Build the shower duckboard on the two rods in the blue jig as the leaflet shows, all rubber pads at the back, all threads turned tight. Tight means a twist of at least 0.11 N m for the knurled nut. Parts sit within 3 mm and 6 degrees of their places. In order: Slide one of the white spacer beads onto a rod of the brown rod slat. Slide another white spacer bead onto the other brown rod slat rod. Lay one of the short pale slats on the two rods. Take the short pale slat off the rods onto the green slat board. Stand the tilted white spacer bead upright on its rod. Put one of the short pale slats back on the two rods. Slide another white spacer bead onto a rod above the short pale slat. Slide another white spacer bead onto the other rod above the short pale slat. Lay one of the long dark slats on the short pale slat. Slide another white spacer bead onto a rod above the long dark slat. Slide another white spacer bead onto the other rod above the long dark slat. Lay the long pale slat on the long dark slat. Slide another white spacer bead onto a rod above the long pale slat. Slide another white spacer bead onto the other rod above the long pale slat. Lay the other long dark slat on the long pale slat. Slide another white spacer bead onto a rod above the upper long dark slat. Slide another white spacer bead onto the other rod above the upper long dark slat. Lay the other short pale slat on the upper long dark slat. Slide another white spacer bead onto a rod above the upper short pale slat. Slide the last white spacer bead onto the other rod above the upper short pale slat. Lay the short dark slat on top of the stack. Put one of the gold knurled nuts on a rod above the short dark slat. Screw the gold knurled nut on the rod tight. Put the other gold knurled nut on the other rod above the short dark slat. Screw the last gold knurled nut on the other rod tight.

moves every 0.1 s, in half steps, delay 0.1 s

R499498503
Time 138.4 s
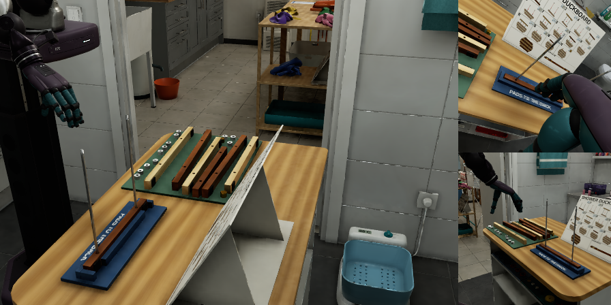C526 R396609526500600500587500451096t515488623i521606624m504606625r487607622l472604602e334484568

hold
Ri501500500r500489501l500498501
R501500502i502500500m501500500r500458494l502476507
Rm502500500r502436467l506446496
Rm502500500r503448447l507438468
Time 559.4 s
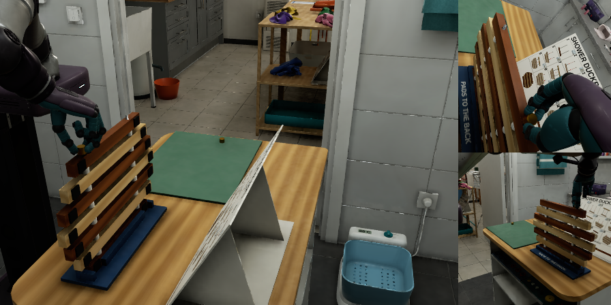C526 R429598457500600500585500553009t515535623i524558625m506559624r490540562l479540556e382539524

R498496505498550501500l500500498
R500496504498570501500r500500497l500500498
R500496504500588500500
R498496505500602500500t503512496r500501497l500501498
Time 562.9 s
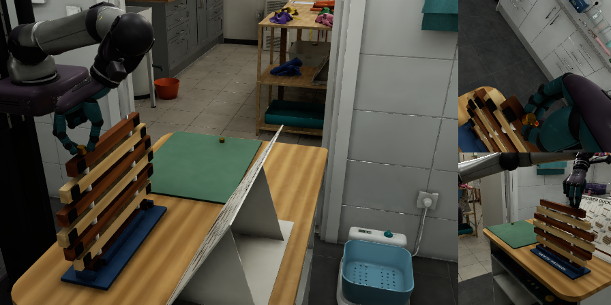C526 R429598459500600500401500484025t516527624i524567625m506567625r490541557l478541552e425557548

Ri499501500r500499504
R498492501499492498500l501498505
R499480503499478498500r500501504l501498503
R497476503500450500500l501499503e529476562
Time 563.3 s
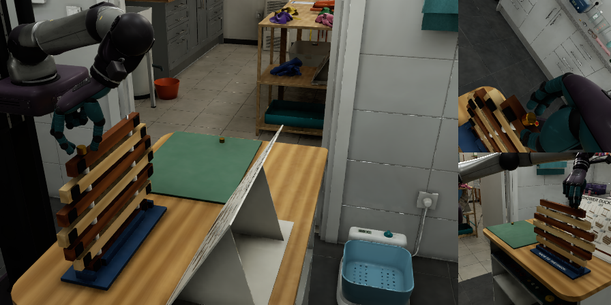C526 R429598458500600500402500482028t515525624i524569625m506568625r490540562l478540557e425555550

R497482503500420500500e537462595
R497492503500398500500r500500502l500500501e532448610
R495494504498388501500l500500501e513426604
R493498505498384501500r500499501
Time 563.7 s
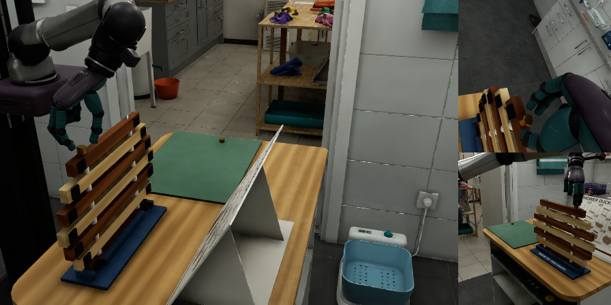C526 R429595458501600501429501430028t515525624i523569625m506568625r490541566l479539559e430546567

R493500505498382501500
R494500502497382499500
R496500501497384499500e393376487
R496500500497386499500
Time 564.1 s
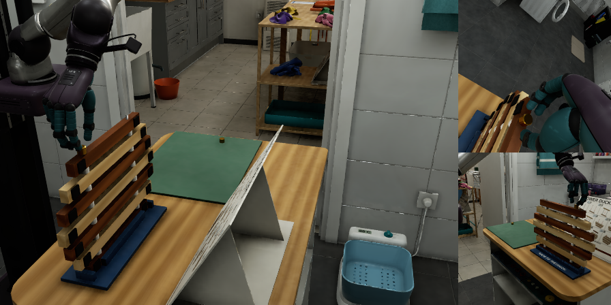C526 R429595459500600502486502401028t515525624i523569625m506568625r490540566l478539560e418524572

R497498499497386499500
R497494499497386499500e363436423
R497492499497386497500
R499492498499384496500
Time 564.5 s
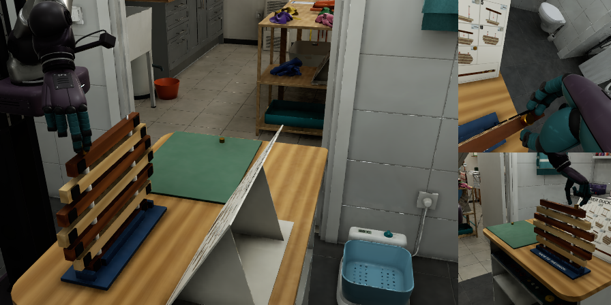C526 R428596459498600501561502421028t515525624i523569625m506568625r490540566l478539560e394512559

R499492498500382496500
R499494498500382496500e452544405
R497496499500382496500
R497496499500384496500
